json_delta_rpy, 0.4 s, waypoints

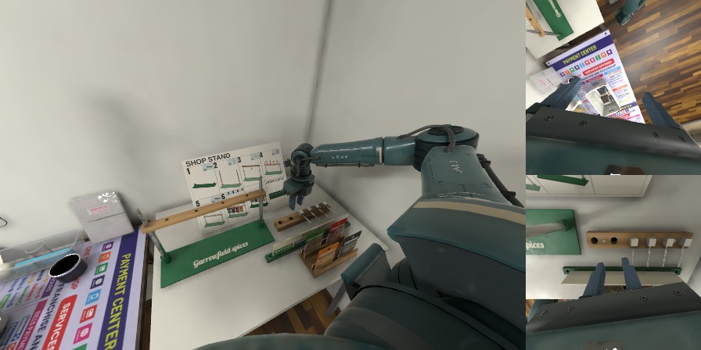R 419 -422 132, 0 0 -100, 6 -100 0, 30. L 336 318 553, 0 0 -100, -68 73 1, 110. Base. Head -35 35. Camera 101 -50 604, 67 -46 -58, -57 -82 0

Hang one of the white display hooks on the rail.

{"right": {"position": {"x": 9.3, "y": -55.0, "z": -52.6}, "rotation": {"roll": -0.2, "pitch": -0.3, "yaw": -13.1}}, "left": {"position": {"x": 0.2, "y": 0.2, "z": -0.1}}, "head": {"pan": 0.1, "tilt": -0.1}}
